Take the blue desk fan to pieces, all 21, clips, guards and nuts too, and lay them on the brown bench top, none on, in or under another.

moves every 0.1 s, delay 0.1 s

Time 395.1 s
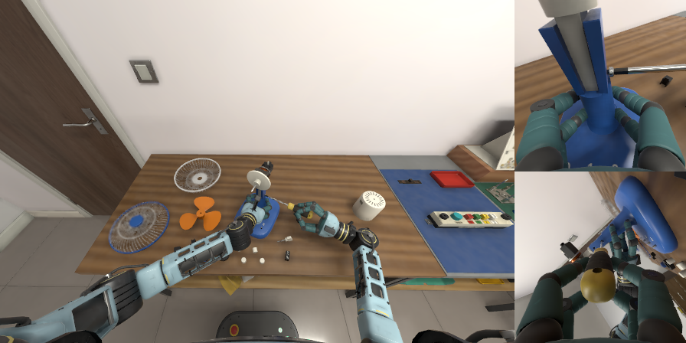C547 R537638326412493547468581452021t519482631i519519630m481505626r481496626e559621231 L502653347533546583589514457028t518519630i519475630m481477630r481527631e422613261 E500547

R498510501568499465500i499450455e504500512 Li502552453m502552458r502445464
R499510503569499464500i499450455e505500512 Li502552453m502552458r502445464
R500508505569499464500i499450455e505499512 Li502552453m502552458r502445464
R501507506569500464500i499450455e505499511 Li502552453m502552458r502445464
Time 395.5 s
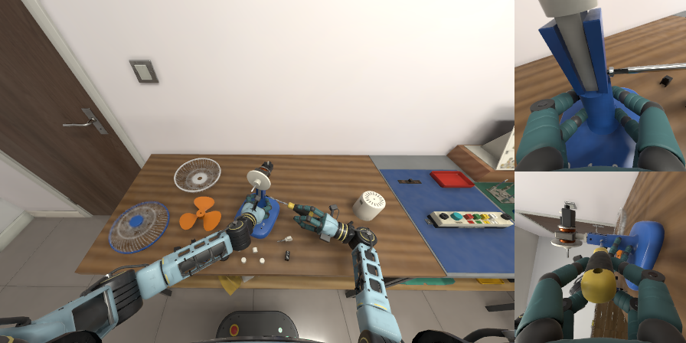C547 R536641326410495542507597525021t519482631i519519630m481505626r481496626e560621234 L502653347533546583589514457028t518519630i519475630m481477630r481527631e422613261 E500547

R502505507565500466500i499450455e504499509 Li502552453m502552458r502445464
R501503506546500476500i499450455 Li502552453m502552458r502445464
R500501504525499486500i499450455 Li502552453m502552458r502445464
Ri499450455 Li502552453m502552458r502445464
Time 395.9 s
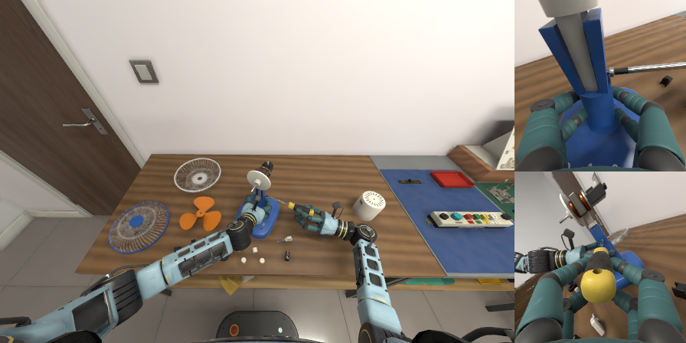C547 R538643328409500541536548580021t519482631i519519630m481505626r481496626e562621237 L502653347533546583589514457028t518519630i519475630m481477630r481527631e422613261 E500547

R498500500503500498500i499450455 Li502552453m502552458r502445464
Ri499450455 Li502552453m502552458r502445464
Ri499450455 Li502552453m502552458r502445464
Ri499450455 Li502552453m502552458r502445464
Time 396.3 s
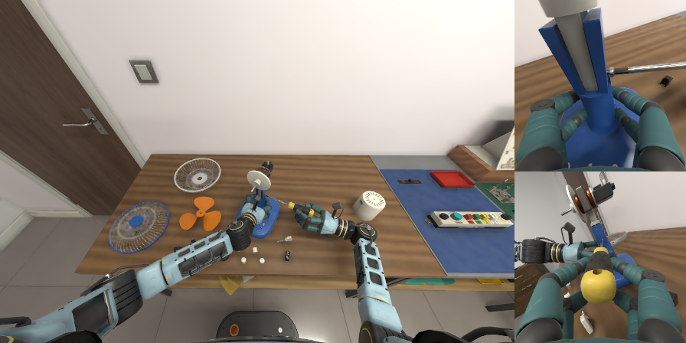C547 R538644328409501541538540584021t519482631i519519630m481505626r481496626e562621237 L502653347533546583589514457028t518520630i519475630m481477630r481527631e422613261 E500547

R500499499i499450455 Li502552453m502552458r502445464
R503499497i499450455 Li502552453m502552458r502445464
R505498495488500506500i499450455 Li502552454m502552459r502445464
R504497492467500516500i499450455 Li502552454m502552459r502445464
R502495491447500526500i499450455e499501494 Li502552454m502552459r502445464
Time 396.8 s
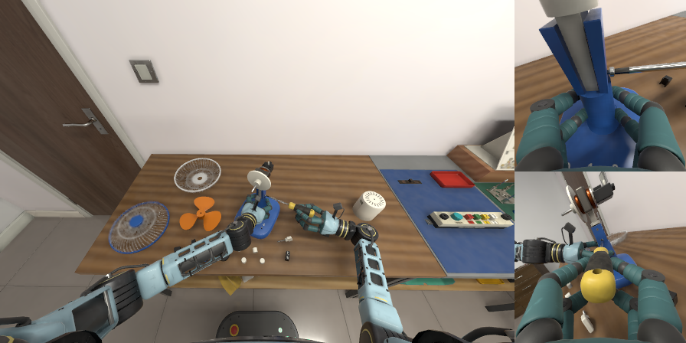C547 R539643327409501541538542583021t519482631i519519630m481505626r481496626e563621236 L503653347533546583589514457028t518520630i519475630m481477630r481527631e422613260 E500547

R499492491436500532500i499450455 Li502552454m502552459r502445464
R498490493432500535500i499450455 Li502552454m502552459r502445464
R498489495431500535500i499450455 Li502552454m502552459r502445464
R499489498431500535500i499450455e496500492 Li502552454m502552459r502445464
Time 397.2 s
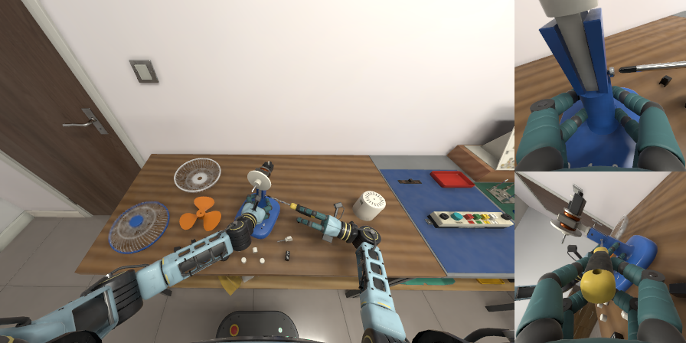C547 R539641325409498541514592537021t519482631i519519630m481505626r481496626e562621234 L503653347533546583589514457028t518520630i519475630m481477630r481527631e422613260 E500547

R500489500431500535500i499450455e496500493 Li502552454m502552459r502445464
R501489502431500535500i499450455e497500494 Li502552454m502552459r502445464
R502490504431500535500i499450455e500500495 Li502552454m502552459r502445464
R503491506431500535500i499450455e502500496 Li502552454m502552459r502445464
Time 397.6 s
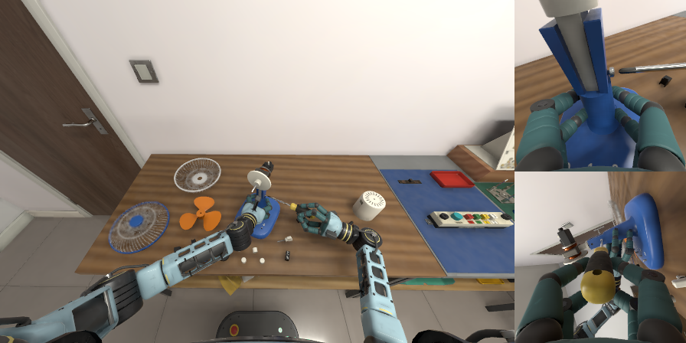C547 R539638325411495545475588460021t519482631i519519630m481505626r481496626e561621231 L503653347533546583589514457028t518520630i519475630m481477630r481527631e422613261 E500547

R504493507431500535500i499450455e504500498 Li502552454m502552459r502445464
R504496508431500535500i499450455e505499499 Li502552454m502552459r502445464
R505498509431501535500i499450455e507499501 Li502552454m502552459r502445464
R505500509431500535500i499450455e509499503 Li502552454m502552459r502445464
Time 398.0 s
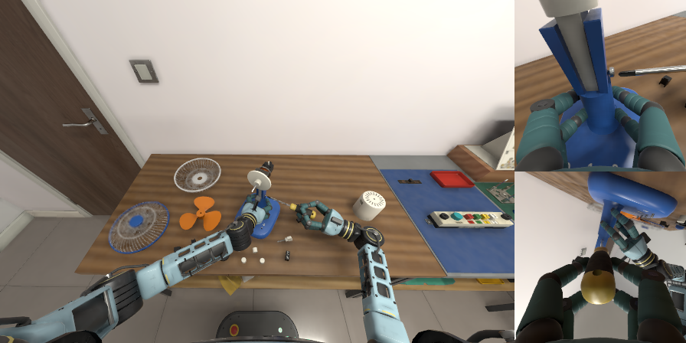C547 R540635327413496549452530417021t519482631i519519630m481505626r481496626e562621230 L503653347533546583589514457028t518520630i519475630m481477630r481527631e422613261 E500547

R505502508430500535500i499450455e510499504 Li502552454m502552459r502445464
R504505507430500535500e511499506 Li502552454m502552459r502445464
R504507507430500535500e511498507 Li502552454m502552459r502445464
R503508505431500535500e511498507 Li502552454m502552459r502445464
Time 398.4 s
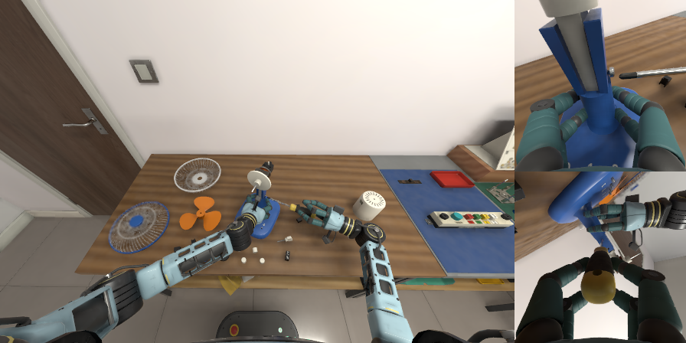C547 R542636330414501551461435435021t519482631i519519630m481505626r481496626e565621231 L503653347533546583589514457028t518520630i519475630m481477630r481527631e422613260 E500547

R502509503431500535500e511498507 Li502552454m502552459r502445464
R500510501431500534500e511498507 Li502552454m502552459r502445464
R500510499430500534500e510498506 Li502552454m502552459r502445464
R499508498442500528500 Li502552454m502552459r502445464
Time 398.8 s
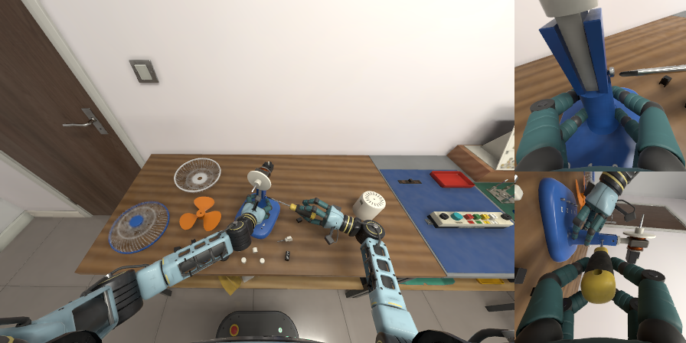C547 R542639332413504549492400495021t519482631i519519630m481505626r481496626e569620233 L503653347533546583589514457028t518520630i519475630m481477630r481527631e422613260 E500547

R499505498463500518500 Li502552454m502552459r502445464
Li502552454m502552459r502445464
Li502552454m502552459r502445464
R500500499 Li502552454m502552459r502445464
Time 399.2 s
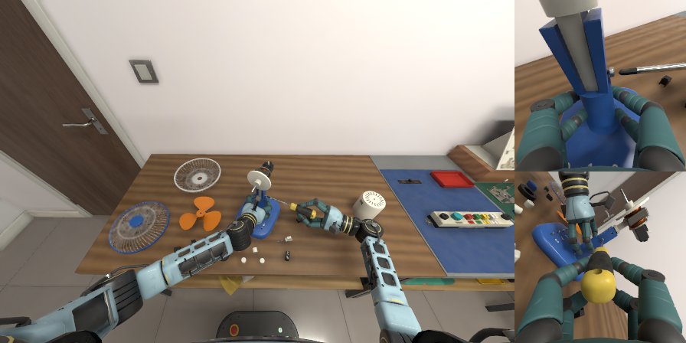C547 R542641332411507546521418553021t519482631i519519630m481505626r481496626e571620235 L503653347533546583589514457028t518520630i519475630m481477630r481527631e422613260 E500547

Li502552454m502552459r502445464
Li502552454m502552459r502445464
Li502552454m502552459r502445464
Li502552454m502552459r502445464
Li502552454m502552459r502445464
Li502552454m502552459r502445464
Li502552454m502552459r502445464
Li502552454m502552459r502445464
R498499499500501501500 Li502552454m502552459r502445464
R497499499 Li502552454m502552459r502445464
R496499500 Li502552454m502552459r502445464
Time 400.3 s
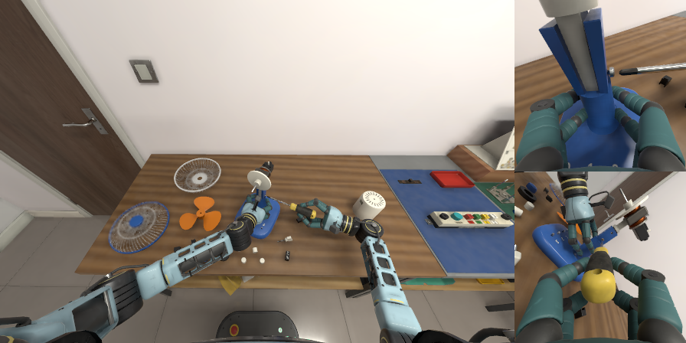C547 R542642332411507546522418553021t519482631i519519630m481505626r481496626e571620234 L503653347533546583589514457028t518520630i519475630m481477630r481527631e422613260 E500547

R495500501500501500500 Li502552454m502552459r502445464
R494500502 Lt499465480i502552454m502552459r502445464
R494499502504500498500 Li502552454m502552459r502445464
R497496502521500490500 Li502552454m502552459r502445464
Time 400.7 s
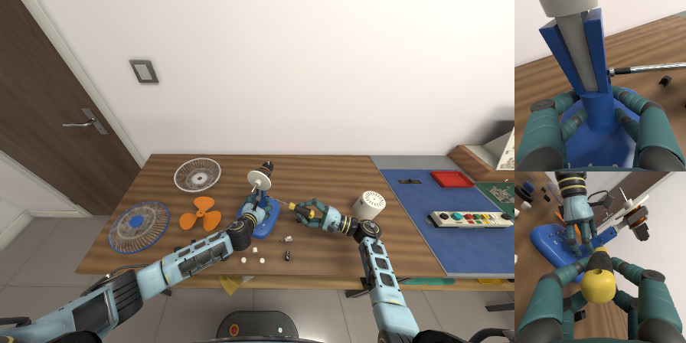C547 R541642332412506547523418553021t519482631i519519630m481505626r481496626e570620234 L503653347533546583589514457028t518520630i519475630m481477630r481527631e422613260 E500547

R498493503540500480500 Li502552454m502552459r502445464
R498491502555500473500e491502498 Li502552454m502552459r502445464
R498490501562500469500e489502497 Li502552454m502552459r502445464
R497490499564500468500e488502496 Li502552454m502552459r502445464
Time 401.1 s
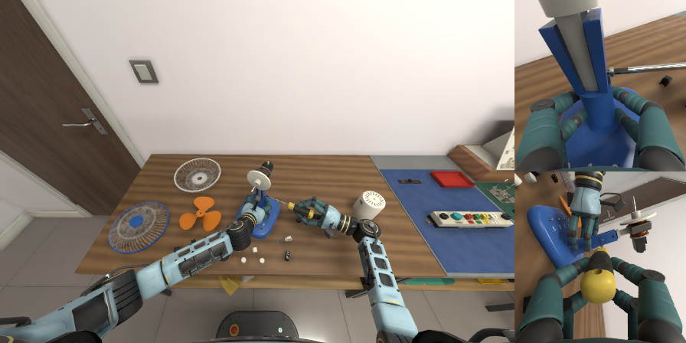C547 R540640333413505548511405530021t519482631i519519630m481505626r481496626e569620234 L503653347533546583589514457028t518519630i519475630m481477630r481527631e421613261 E500547

R497489498564500468500e489501496 Li502552454m502552459r502445464
R496490495564500468500e489501496 Li502552454m502552459r502445464
R495491494565500468500 Li502552454m502552459r502445464
R494493493565501468500 Li502552454m502552459r502445464
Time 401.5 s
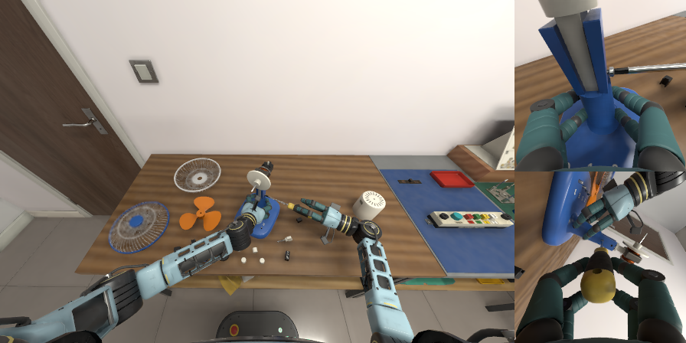C547 R540637332414501550471417452021t519482631i519519630m481505626r481496626e566621233 L503653347533546583589514457028t518519630i519475630m481477630r481527631e422613261 E500547

R494495492565500468500 Li502552454m502552459r502445464
R494498491564500468500e491501498 Li502552454m502552459r502445464
R494499491565500468500e491501499 Li502552454m502552459r502445464
R494501491565500468500e492501500 Li502552454m502552459r502445464
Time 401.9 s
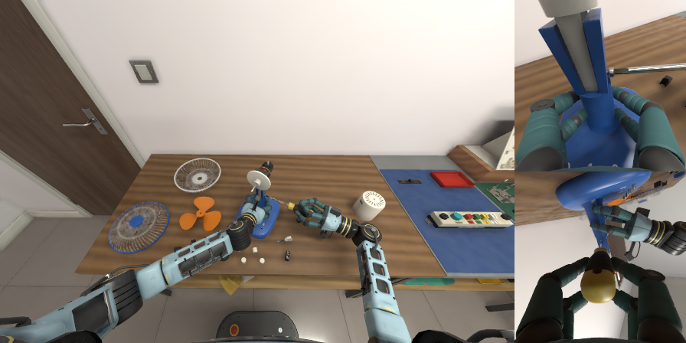C547 R539635330413497550451485414021t519482631i519519630m481505626r481496626e563621231 L502653347533546583589514457028t518519630i519475630m481477630r481527631e422613261 E500547

R494503492565500468500e494501501 Li502552454m502552459r502445464
R494505493564500468500e496500503 Li502552454m502552459r502445464
R495506494564500468500e497500504 Li502552454m502552459r502445464
R496507495564500468500e499500505 Li502552454m502552459r502445464
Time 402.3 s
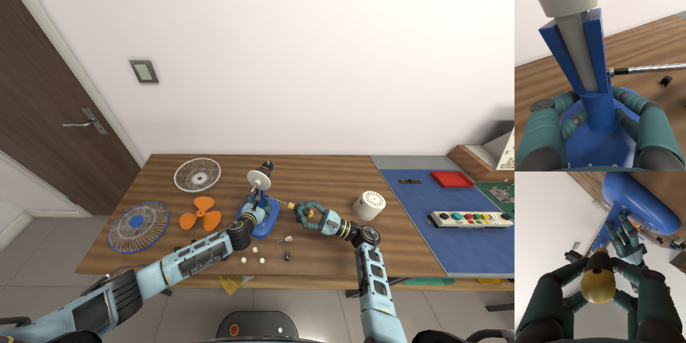C547 R537636327412495547458554427021t519482631i519519630m481505626r481496626e561621231 L503653347533546583589514457028t518519630i519475630m481477630r481527631e422613261 E500547

R497508496565499468500e500500506 Li502552454m502552459r502445464
R498509498565499468500e501500507 Li502552454m502552459r502445464
R498510500565500468500e501500508 Li502552454m502552459r502445464
R499509502565500468500e502500508 Li502552454m502552459r502445464
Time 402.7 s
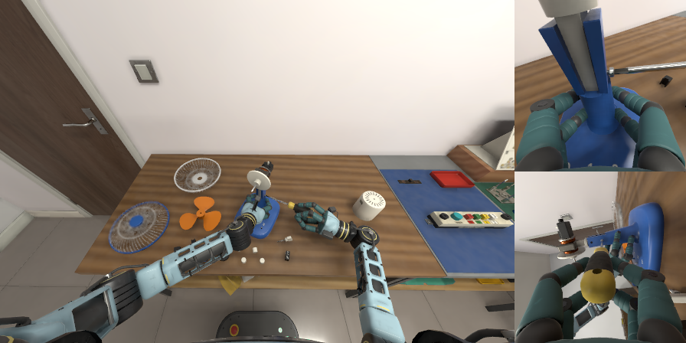C547 R537639326410496543493600495021t519482631i519519630m481505626r481496626e561621233 L503653347533546583589514457028t518519630i519475630m481477630r481527631e422613261 E500547

R500508504564500467500e502499508 Li502552454m502552459r502445464
R501507505564500467500e503499508 Li502552454m502552459r502445464
R502506506561500469500e502499507 Li502552454m502552459r502445464
R501504505544499478500 Li502552454m502552459r502445464
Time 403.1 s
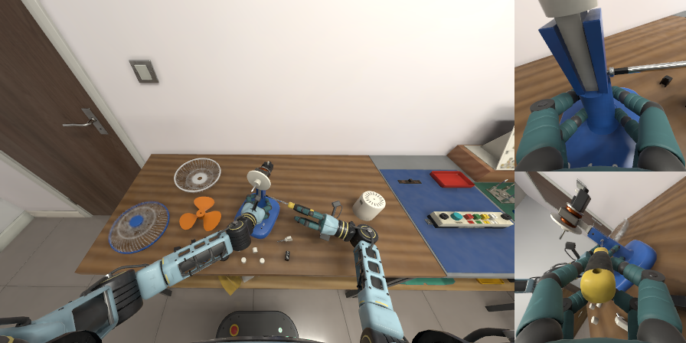C547 R537642327409500541528574562021t519482631i519519630m481505626r481496626e562621235 L502653347533546583589514457028t518519630i519475630m481477630r481527631e422613261 E500547

R500502503524499487500 Li502552454m502552459r502445464
R499500501509500495500 Li502552454m502552459r502445464
Li502552454m502552459r502445464
Li502552454m502552459r502445464
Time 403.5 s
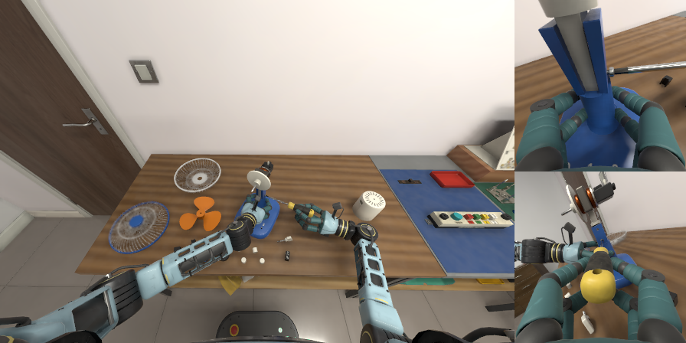C547 R538643328409503541539539584021t519482631i519519630m481505626r481496626e562621236 L503653347533546583589514457028t518519630i519475630m481477630r481527631e422613261 E500547

Li501552454m502552459r502445464
R504499498498500500500 Li501552454m502552459r502445464
R513498494495500500500 Li501552454m502552459r502445464
R521496489483500502500 Li501552454m502552459r502445464
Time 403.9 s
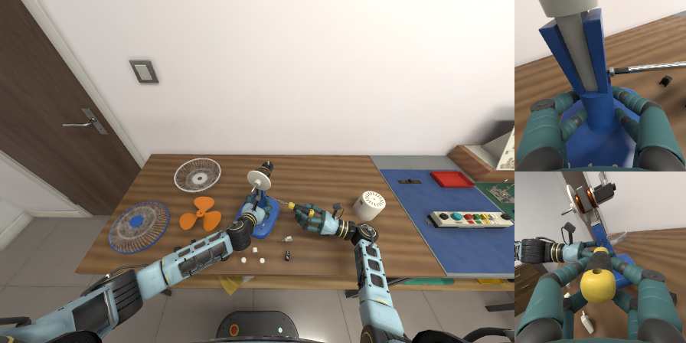C547 R538643327409503542539539583021t519482631i519519630m481505626r481496626e562621235 L503653347533546583589514457028t518520630i519475630m481477630r481527631e422613260 E500547

R525494485466501505500 Li501552454m502552459r502445464
R525492483450504508500e517498484 Li501552454m502552459r502445464
R524490483441507509500e518498484 Li501552454m502552459r502445464
R523489483437510509500e518497485 Li501552454m502552459r502445464
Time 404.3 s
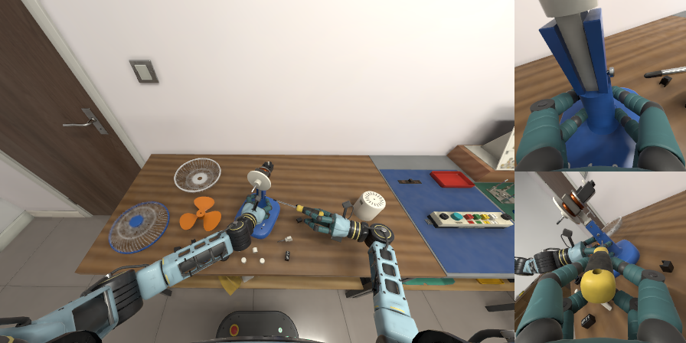C547 R546642323410514540538570560021t519482631i519519630m481505626r481496626e567621231 L503653347533546583589514457028t518520630i519475630m481477630r481527631e422613260 E500547

R522489483436513509500e520496487 Li501552454m502552459r502445464
R522489484436516508500e519495489 Li501552454m502552459r502445464
R522489484436519507500e519494491 Li501552454m502552459r502445464
R523489484437523507500e518494493 Li501552454m502552459r502445464
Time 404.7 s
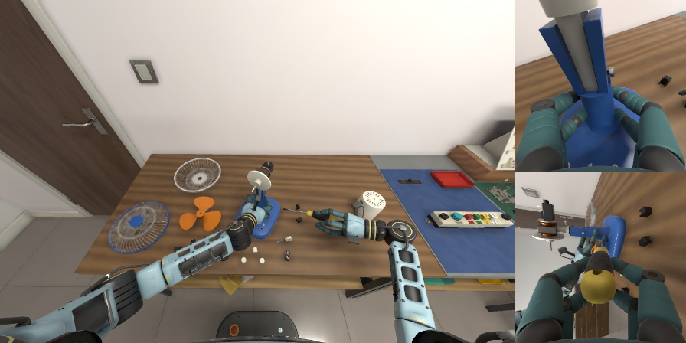C547 R554638317413533537533594491021t519482631i519519630m481505626r481496626e573619226 L503653347533546583589514457028t518520630i519475630m481477630r481527631e422613261 E500547

R523489483438526506500e517494494 Li501552454m502552460r502445464
R522489483440529505500e516494495 Li501552454m502552460r502445464
R522489483441531504500e515494497 Li501552454m502552459r502445464
R521491484444533503500e517493497 Li501552454m502552459r502445464
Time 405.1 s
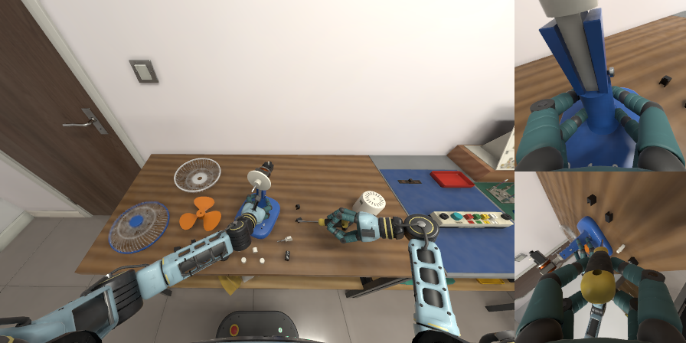C547 R562635312420552531513565425021t519482631i519519630m481505626r481496626e579617224 L503653347533546583589514457028t518520630i519475630m481477630r481527631e422613261 E500547

R521492485448534502500e524489495 Li501552454m502552460r502445464
R518497487456531501500e522490495 Li501552454m502552460r502445464
R513503490467524500500 Li501552454m502552460r502445464
R508511493479516500500 Li501552454m502552460r502445464
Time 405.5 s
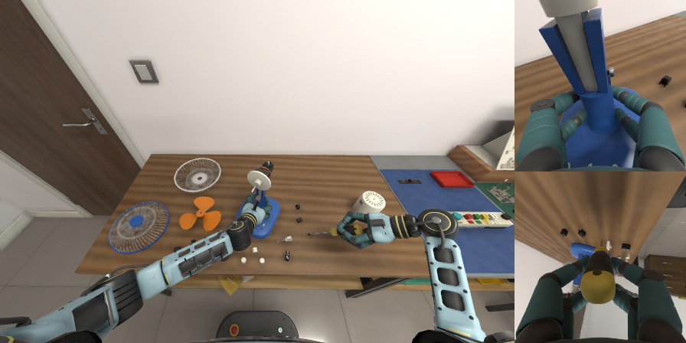C547 R569634307430566525478513403021t519482631i519519630m481505626r481496626e585614222 L503653347533546583589514457028t518520630i519475630m481477630r481527631e422613261 E500547

R503517497489509500500 Li501552454m502552460r502445464
R505522497 Li501552454m502552460r502445464
R511525495 Li501552454m502552460r502445464
R517528493 Li501552454m502552460r502445464
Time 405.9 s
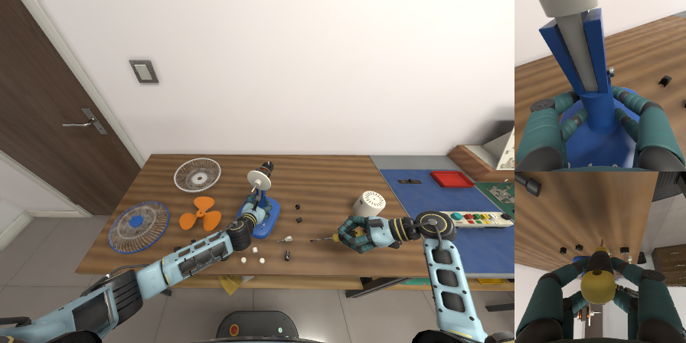C547 R571639306432569523468500405021t519482631i519519630m481505626r481496626e587614221 L503653347533546583589514457028t518520630i519475630m481477630r481527631e422613261 E500547

R519531493 Li501552454m502552460r502445464
R518533493 Li501552454m502552460r502445464
R515535494e498501501 Li501552454m502552460r502445464
R511536495e497502503 Li501552454m502552460r502445464
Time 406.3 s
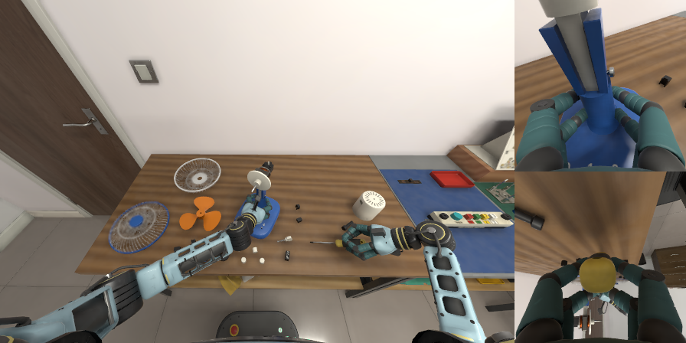C547 R576648304431569523468500405021t518482631i519519630m481505626r481496626e587613219 L503653347533546583589514457028t518520630i519475630m481477630r481527631e422613261 E500547

R508536497e496503504 Li501552454m502552460r502445464
R505530498 Li501552454m502552460r502445464
R502518498 Li501552454m502552460r502445464
Rt500537477i499450455 Li501552454m502552460r502445464
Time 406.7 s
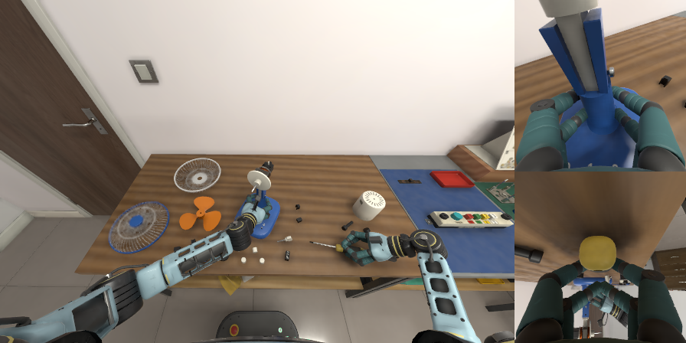C547 R580661303431569523468500405020t518482631i519519630m481505626r481496626e586614221 L503653347533546582589514457028t518520630i519475630m481477630r481527631e422613261 E500547

Li501552454m502552460r502445464
Li501552454m502552460r502445464
R500500500 Li501552454m502552460r502445464
Li501552454m502552460r502445464
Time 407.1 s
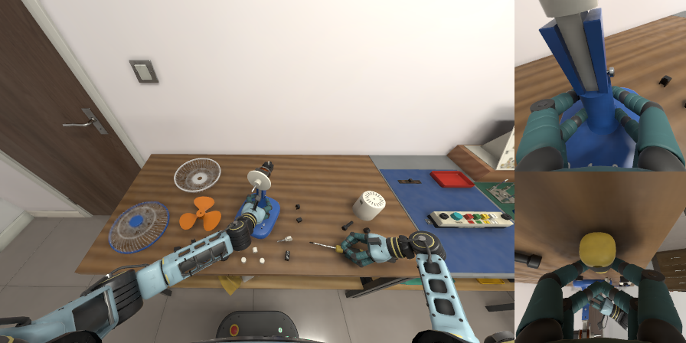C547 R580662302432569523468500405020t518482630i519519630m481505626r481496626e586614220 L503653347533546583589514457028t518520630i519475630m481477630r481527631e422613261 E500547

Li501552454m502552460r502445464
Rt501530485i499457470m500470477r500529477 Li501552454m502552460r502445464
Rt500511496i499483493m500489494r500511494 Li501552454m502552460r502445464
R500499499t500499500i500501500m500501500r500499500 Li501552454m502552460r502445464
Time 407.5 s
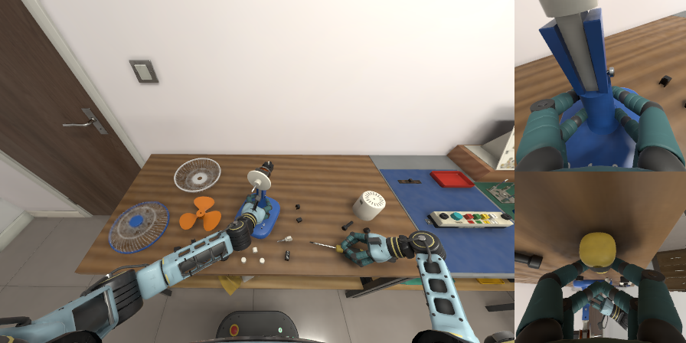C547 R580662302432569523468500405021t518482631i519519630m481505626r481496626e586614221 L503653347533546583589514457028t518520630i519475630m481477630r481527631e422613261 E500547

Rt500497500i500503500m500503500r500497500 Li501552454m502552460r502445464
R500496499t500495500i500504500m500504500r500496500 Li501552454m502552460r502445464
R500483499t500487500i500513500m500517503r500481503 Li501552454m502552460r502445464
R499470499m500519504r500479504 Li501552454m502552460r502445464
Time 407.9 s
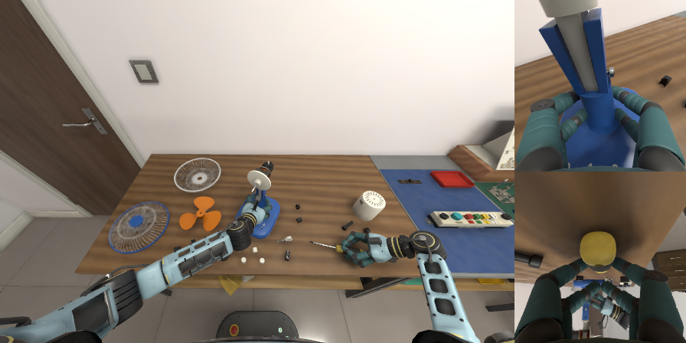C547 R580662302432570523467500405030t518477631i519523630m481510627r481492626e586614220 L503653347533546583589514457028t518520630i519475630m481477630r481527631e422613261 E500547

R498471499t500494500i500506500m500517503r500482503 Li501552454m502552460r502445464
Rm500511502r500489502 Li501552454m502552460r502445464
Ri500499501r500494501 Li501552454m502552460r502445464
Li501552454m502552460r502445464
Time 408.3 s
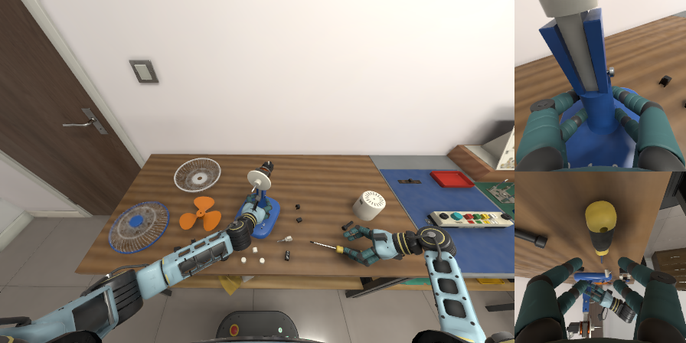C547 R580654302432570523467500405047t518468631i519532630m481527630r481473630e587613219 L503653347533546583589514457028t518520630i519475630m481477630r481527631e422613261 E500547

Rm500502500 Li501552454m502552460r502445464
Li501552454m502552460r502445464
Rt500499501i500502501m500503501r500497501 Li501552454m502552460r502445464
Rt500490502i500510502m500511502r500489502 Li501552454m502552460r502445464
Rt500478503i500522502m500523503r500477503 Li501552454m502552460r502445464
Rt500471500i500530500m500530500r500470500 Li501552454m502552460r502445464
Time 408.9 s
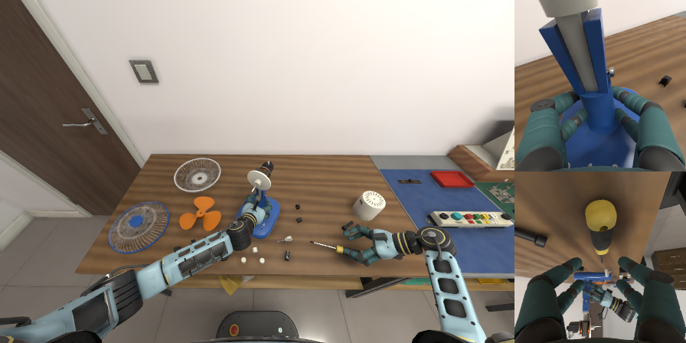C547 R580654302432570523468500405052t518466632i519534632m481533632r481467632e587613219 L503653347533546583589514457028t518520630i519475630m481477630r481527631e422613261 E500547

Rt500476498i500526498m500526498r500474498 Li501552454m502552460r502445464
Li501552454m502552460r502445464
Li501552454m502552460r502445464
Li501552454m502552460r502445464
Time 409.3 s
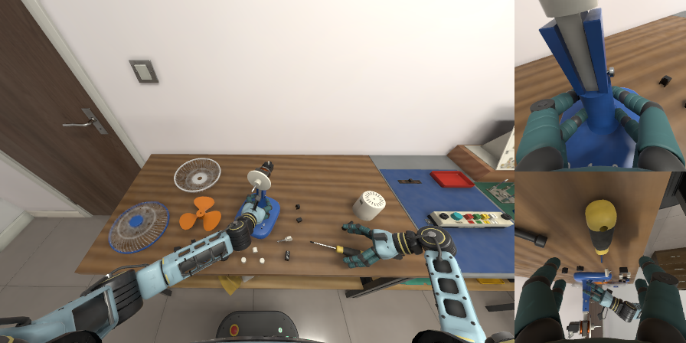C547 R580654302432570523468500405111t518436632i519563632m481563632r481437632e587613219 L503653347533546583589514457028t518520630i519475630m481477630r481527631e422613261 E500547

Li501552454m502552460r502445464
R489497506499502504500t501511500i500489500m500489500r500511500 Li501552454m502552460r502445464
R471492518498507510500e484509511 Li501552454m502552460r502445464
R454488528498511517500t500510499i500490499m500489499r500511499e474514516 Li501552454m502552460r502445464
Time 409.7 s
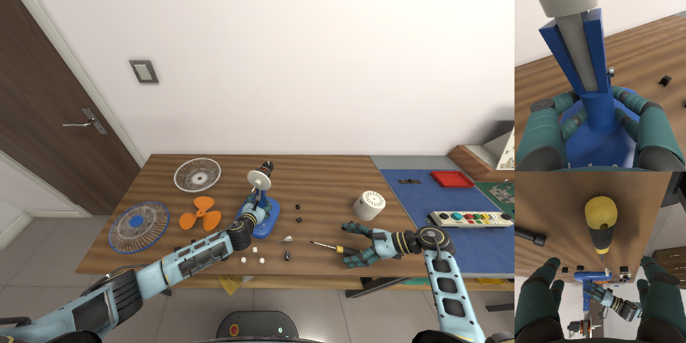C547 R578653303431568524466499406104t519441632i519561632m481561632r481440632e587613219 L503653347533546583589514457028t518520630i519475630m481477630r481527631e421613261 E500547

R444485534497513520500t500510499i500491499m500490499r500510499e468515519 Li501552454m502552460r502445464
R441485536496513522500t500511499i500490499m500490499r500511499e466514520 Li501552454m502552460r502445464
R441484536496512523500t500512493i500489497m500489495r500512494e465512521 Li501552454m502552460r502445464
R440485536496511524500t500514486i500489490m500488488r500513487e464511521 Li501552454m502552460r502445464
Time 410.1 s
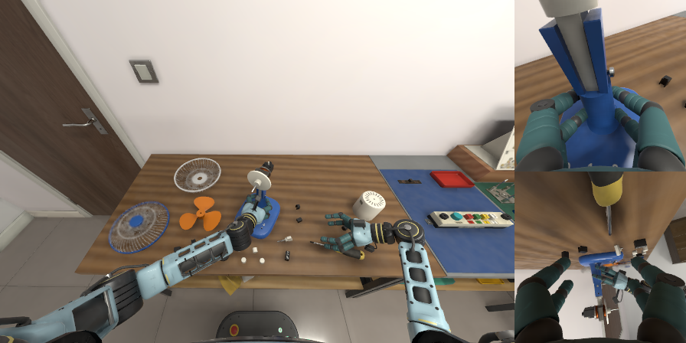C547 R561649315421553532455486412078t519454631i519548631m481548631r481453631e578618225 L503653347533546583589514457028t518520630i519475630m481477630r481527631e422613261 E500547

R440485536495510524500t500516483i500485485m500482483r500517483e463508521 Li501552454m502552460r502445464
R440485536495510524500t500512486i500485483m500485484r500514485e462506522 Li501552454m502552460r502445464
R440485536494509524500t500509491i500488487m500489489r500510489e461504523 Li501552454m502552460r502445464
R440485536494508524500t500508495i500491491m500492493r500508493e461501524 Li501552454m502552460r502445464
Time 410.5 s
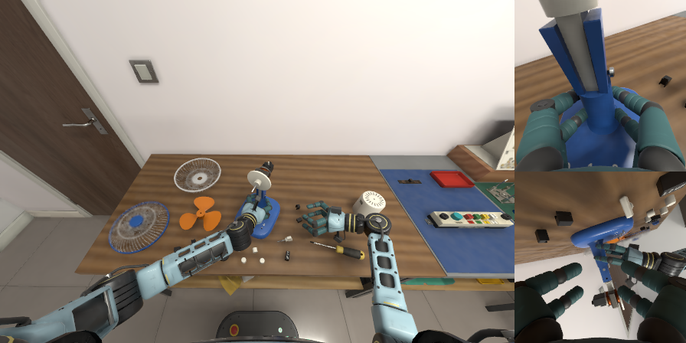C547 R543644326414534538452471417046t519471614i519533618m481531616r481469616e566621232 L503653347533546583589514457028t518520630i519475630m481477630r481527631e422613261 E500547

R440485536494507525500t500510498i500492495m500492496r500508496e461499525 Li501552454m502552460r502445464
R440485536494507525500t500509499i500491497m500491498r500510498e462496527 Li501552454m502552460r502445464
R440485536494506525500i500491499m500494499r500506500e463493529 Li501552454m502552460r502445464
R450487530495504520500i500494500m500494500r500505500e470492525 Lt500465479i501552454m502552460r502445464
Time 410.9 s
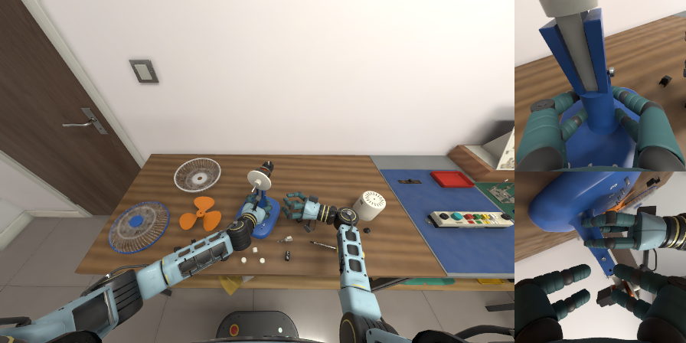C547 R521638340411509545457450425022t519483609i519521609m481520610r481481609e554621241 L503653347533546583589514457028t518520630i519475630m481477630r481527631e422613260 E500547

R468492518497502513500i500499500m500499500r500501500 Li501552454m502552460r502445464
Rt500503499i500497498m500496498r500504498 Li501552454m502552460r502445464
Rt500500501i500498500m500498500r500501500 Li501552454m502552460r502445464
Rt500499500m500499500r500501500 Li501552454m502552460r502445464
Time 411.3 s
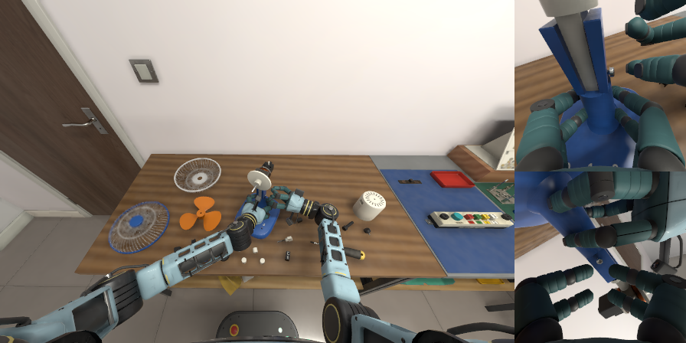C547 R511635347412497546464441427015t519486609i519517609m481516609r481484609e547619248 L503653346533546583589514457028t519519630i519475630m481477630r481527631e422613260 E500547

Li501552454m502552460r502445464
Li501552454m502552460r502445464
Li501552454m502552460r502445464
Li501552454m502552460r502445464
Li501552454m502552460r502445464
Li501552454m502552460r502445464
Li501552454m502552460r502445464
Li501552454m502552460r502445464
Li501552454m502552460r502445464
Li501552454m502552460r502445464
Li501552454m502552460r502445464
R501500499 Li501552454m502552460r502445464
Li501552454m502552460r502445464
Li501552454m502552460r502445464
R501500500 Li501552454m502552460r502445464
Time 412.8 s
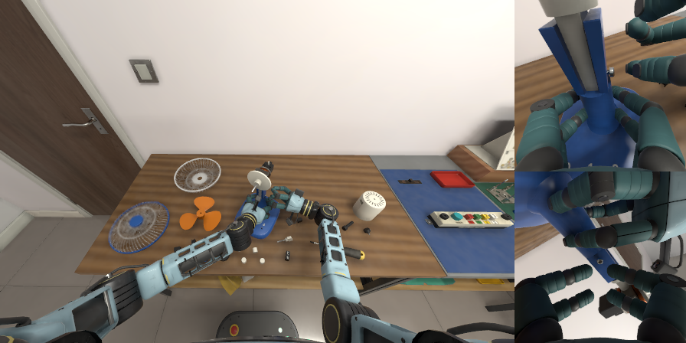C547 R511635347412497547464441428015t519484609i519515609m481516609r481484609e546619248 L503653346533546583589514457028t519519630i519475630m481477630r481527631e422613260 E500547

Li501552454m502552460r502445464
Lt499465479i501552454m502552460r502445464
Li501552454m502552460r502445464
R499499499 Li501552454m502552460r502445464
R495500500 Li501552454m502552460r502445464
R490501502e501499502 Li501552454m502552460r502445464
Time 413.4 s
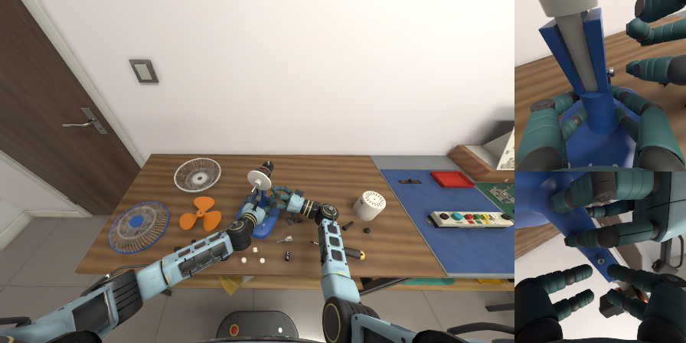C547 R511635347412497547464441428015t519484609i519515609m481516609r481484609e547619248 L503653346533546583589514457028t519519630i519475630m481477630r481527631e422613260 E500547

R488501503e502499503 Li501552454m502552460r502445464
R489501504e504500503 Li501552454m502552460r502445464
R493500502e503500502 Li501552454m502552460r502445464
Li501552454m502552460r502445464
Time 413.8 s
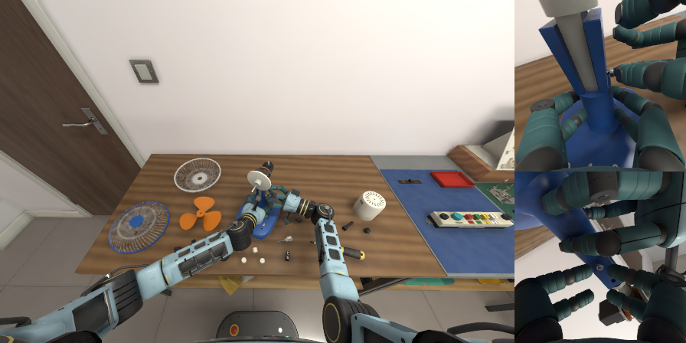C547 R508636348412497547464441428015t519484609i519515609m481516609r481484609e547619248 L503653346533546583589514457028t519519630i519475630m481477630r481527631e422613260 E500547

Li501552454m502552460r502445464
Li501552454m502552460r502445464
Rt500501500 Li501552454m502552460r502445464
Li501552454m502552460r502445464
Rt500505500i500495500m500495500r500505500 Li501552454m502552460r502445464
Li501552454m502552460r502445464
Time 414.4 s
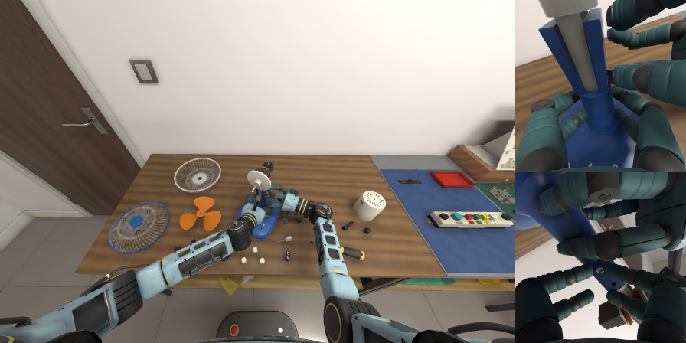C547 R507636348412497547464441428014t519485609i519515609m481516609r481484609e547619249 L503653346533546583589514457028t519519630i519475630m481477630r481527631e422613260 E500547

Rt500505500i500495500m500495500r500505500 Li501552454m502552460r502445464
Rt500505500i500495500m500495500r500505500 Li501552454m502552460r502445464
Rt500505500i500495500m500495500r500505500 Li501552454m502552460r502445464
Rt500503500i500497500m500495500r500505500 Li501552454m502552460r502445464
